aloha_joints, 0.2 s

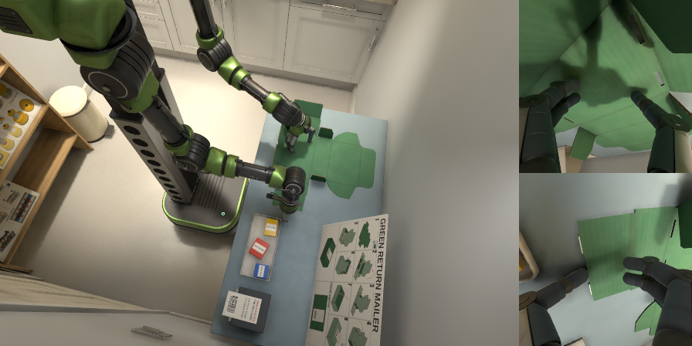R joints -1 8 77 -20 -85 -88, 505 -206 911, 0 34 -94, -1 94 34, 43, tips 0 -30 129, 12 30 131, -12 30 131. L joints -27 2 84 -36 -65 -91, 509 53 921, 17 -20 -97, 69 73 -3, 73, tips 0 46 146, 12 -44 147, -12 -44 146. Torso joints 835. Base. Camera 476 -634 2105, -8 40 -91, 97 22 1
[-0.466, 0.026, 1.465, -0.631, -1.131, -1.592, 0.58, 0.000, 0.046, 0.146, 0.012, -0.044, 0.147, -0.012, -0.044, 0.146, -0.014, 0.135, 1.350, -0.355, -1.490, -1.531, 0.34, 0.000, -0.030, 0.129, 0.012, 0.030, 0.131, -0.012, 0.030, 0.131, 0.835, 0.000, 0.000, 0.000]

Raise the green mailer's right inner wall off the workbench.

[-0.467, 0.031, 1.426, -0.638, -1.104, -1.572, 0.46, 0.000, 0.039, 0.146, 0.012, -0.032, 0.147, -0.012, -0.044, 0.146, -0.034, 0.141, 1.339, -0.350, -1.494, -1.512, 0.35, 0.000, -0.032, 0.130, 0.012, 0.030, 0.131, -0.012, 0.030, 0.131, 0.834, 0.000, 0.000, 0.000]
